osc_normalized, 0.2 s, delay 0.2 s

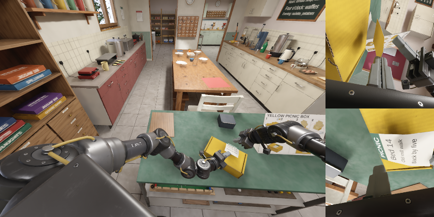R 720 -129 169, 29 36 -88, -95 20 -23, 0. L 621 -107 139, 85 -51 -13, 14 -1 99, 0. Base. Head 32 40. Camera 122 45 779, 65 41 -64, 53 -85 0

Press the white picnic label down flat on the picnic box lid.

[-0.015, 0.008, -0.146, 0.000, 0.000, -0.014, 0.99, -0.024, 0.012, -0.092, 0.000, 0.000, -0.023, 1.00, 0.000, 0.000, 0.000, 0.000, 0.000]
